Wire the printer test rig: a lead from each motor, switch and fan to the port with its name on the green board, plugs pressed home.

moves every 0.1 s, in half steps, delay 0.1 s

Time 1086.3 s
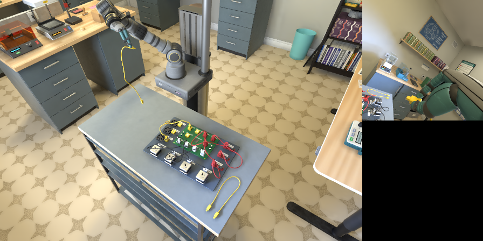C547 R439617463533585459529450419001t514530605i515548606m506538553e432642558

R456604461498502545500t502520491i501478490e479524512
R466612471497500547500t504520492i501478490e472530526
R481620480495498545500
R496626485494496543500
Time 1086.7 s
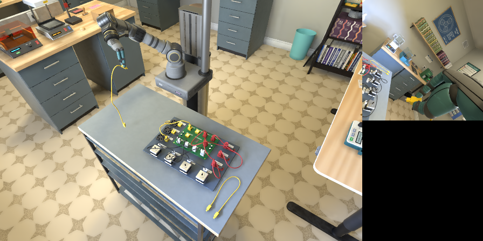C547 R430635455508591458541459418000t512531604i515549606m506538553e429646559

R516626485494492541500
R533624481496490539500
R552618476496488537500t505520491
R563616472495488535500
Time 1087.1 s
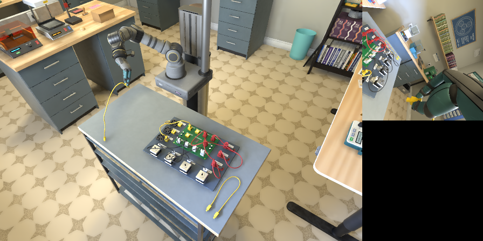C547 R431657452486588455554469422000t512531604i515549606m506538553e425650566

R571608470495486532500
R580602468495486532500e518474475
R590592468496484529500e531462462
R599582466496484529500e548448451
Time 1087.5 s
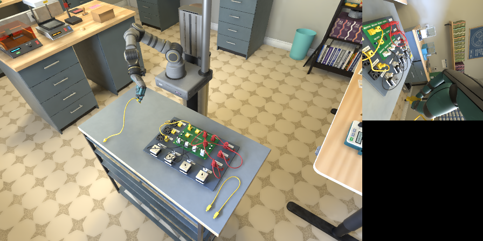C547 R442677447471582451565479427000t514531604i514549606m506538553e427647565

R607570467496482527500e573432441
R613560468496482527500e599422435
R599546473496484521500e610426442
R582534480497486515500e615436451
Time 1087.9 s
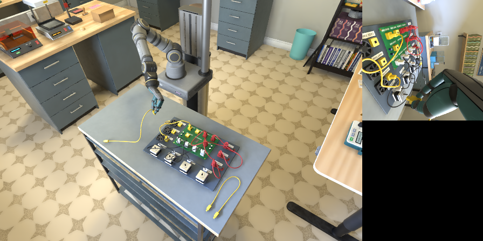C547 R461691441463575445575489435000t515531604i514549606m506538553e439636555

R568528486497488513500
R560526488499490511500
R552528488498492510500
R538536490496494508500t502518493i502480491
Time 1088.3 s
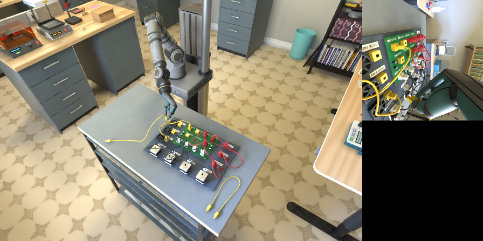C547 R475697437461571441581496442000t515531604i514549606m506538553e461626547

R523540494t502515495i502483493
R510538497i501484493
R500528500t502509497i499489496
hold
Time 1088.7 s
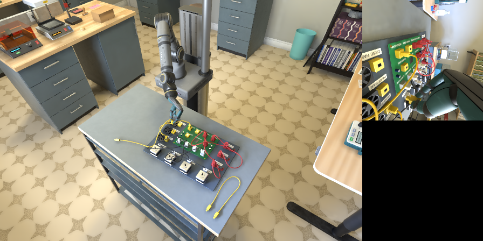C547 R480704436460568439583498444000t515530604i515548606m506538553e472625542

Rt500510497i501490497
hold
hold
hold
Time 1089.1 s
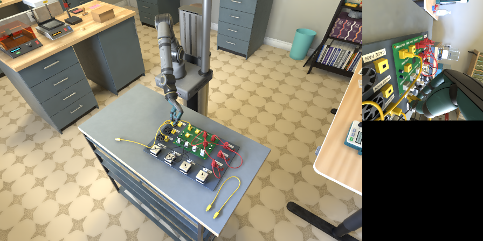C547 R480706436460568439583498444001t516530605i513549606m506538553e472625540

hold
hold
hold
hold
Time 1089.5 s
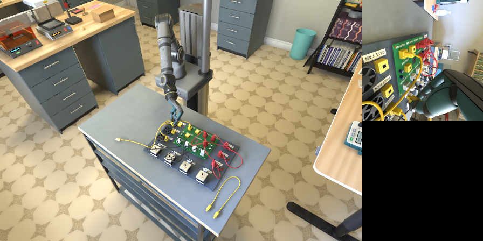C547 R480706436460568439583498444001t516530605i513549606m506538553e472625540

Rt498510497i502489496
hold
hold
hold
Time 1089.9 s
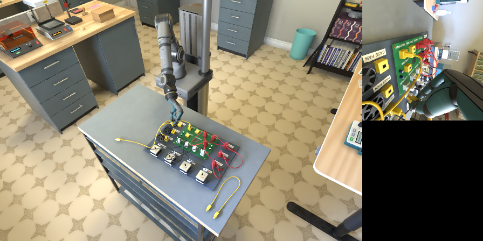C547 R480706436460568439583498444001t515529605i513548606m506538553e472625540

hold
R500504500504496505500
R500508500506490511500t500510497i502491497
R502516499510482518500t499509497i501491497
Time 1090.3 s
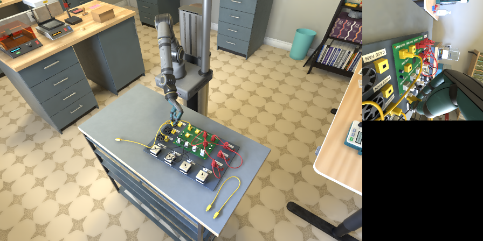C547 R480706436460568439583500445001t515529605i513548606m506538553e471626540

R502520499513476523500i501492497
R500522497512478524500t500508497m500500501
R497518497508482519500
R500518500
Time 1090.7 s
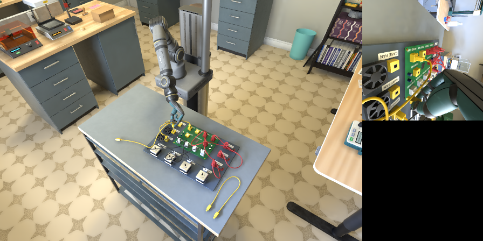C547 R481709435459568439588513455001t514529605i513549606m506538553e463629538

R500518503t500508498i501492498
R498514504500498500500t499507498m500500501
R500510503
R497506503
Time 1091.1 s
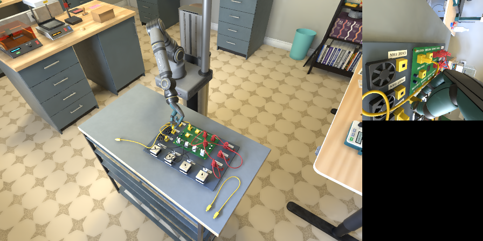C547 R481712435459566438590518460001t514529605i513549606m506538554e461630536

hold
hold
hold
hold
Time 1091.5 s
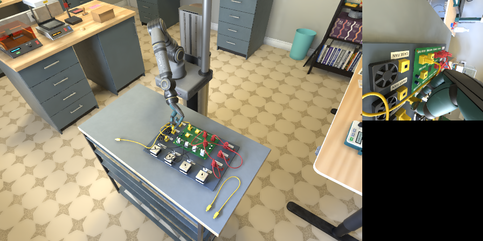C547 R481713435459567438590518460001t513529604i513549606m506538554e462630536

hold
R498498501
hold
hold
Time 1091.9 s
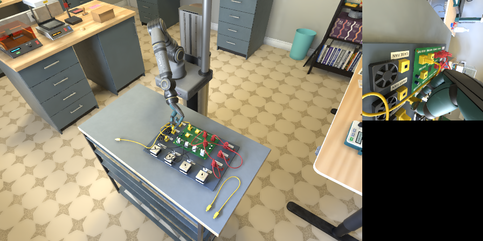C547 R481713436459567438590518460001t513529604i513549606m506538554e462630536

hold
hold
hold
hold
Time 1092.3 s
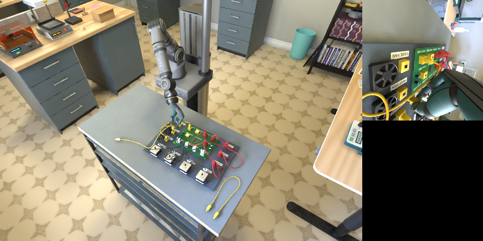C547 R481713436459567438590518460001t513529604i513549606m506538554e462630536

hold
R500510503500502497500e537492495
R500506503495508494500t500508498i502490497e570484497
R500500503490514488500t500509497i502489496m500500499
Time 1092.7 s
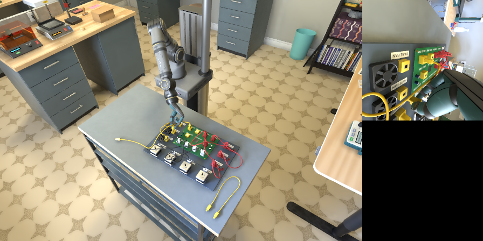C547 R481714436459567438590517459001t513529604i513549606m506538554e468629535

R498492501483520483500t500510497
R496498501482524481500t500509497
R496504501482524484500
R496506501486518489500m500500499
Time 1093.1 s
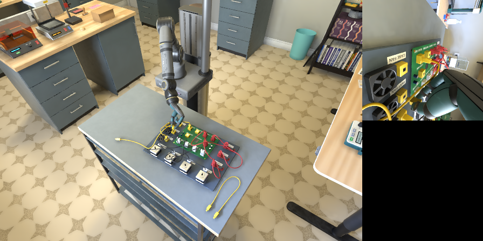C547 R481714436459566437586506450001t513529605i514548606m506538554e475628536

R495508504491512492500t501510497
R497508503
R498508501
R498506501
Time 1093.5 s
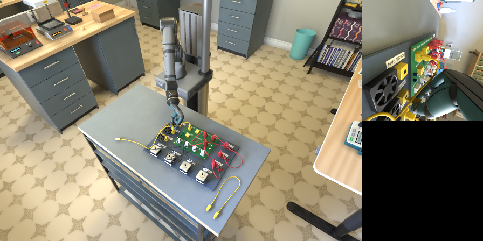C547 R480716436457564437582497442001t513529605i514548606m506538553e479628534

R497504500
hold
hold
R498502501
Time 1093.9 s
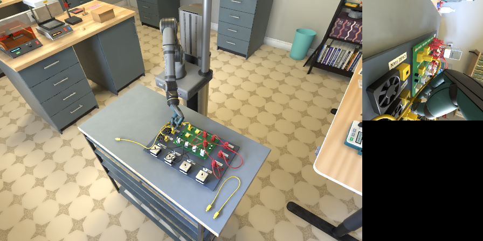C547 R480716436457564437582497442001t512529605i514548606m506538553e478628534

hold
hold
Rt502512497i502489496
Rt502513496i502487495
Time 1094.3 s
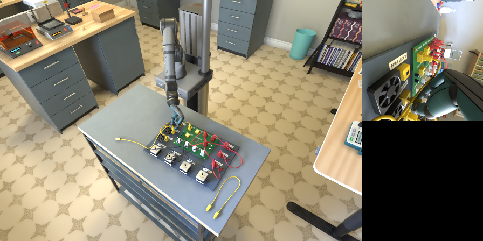C547 R481716436457564437581497442001t512529605i513548606m506538553e479628534

Rt502515495i502485494
Rt502517494i503483493
Rt502518493i503482492
Rt503519493i504481492
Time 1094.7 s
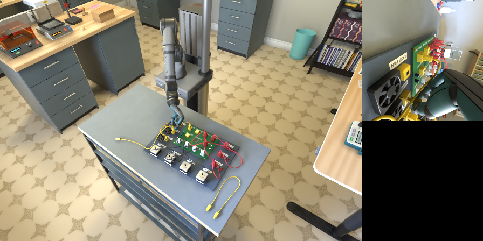C547 R480716436457564437581497442001t512529605i513548606m506538553e479628534

hold
R497500500
Rt505513496i503486495
Rt504508498i502490497
